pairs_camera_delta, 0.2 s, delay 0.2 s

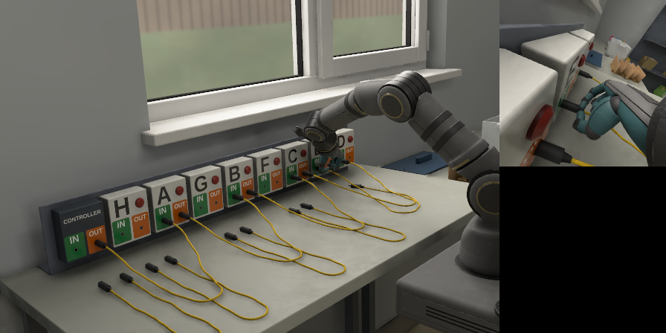R 222 19 1615, -18 81 56, 81 -20 55, 0, tips 14 30 89, 17 44 91, 6 37 53. Base. Camera 487, -6 -97 -25

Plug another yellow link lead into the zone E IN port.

position x=-1 y=+0 z=-4 rotation rx=+0.1 ry=-0.6 rz=+0.0 grip=+1 thumb thumb_x=+1 thumb_y=-5 thumb_z=+1 index index_x=-1 index_y=+7 index_z=+1 middle middle_x=+0 middle_y=-2 middle_z=+6 | base forward=+0 left=+0 turn_left=+0.0
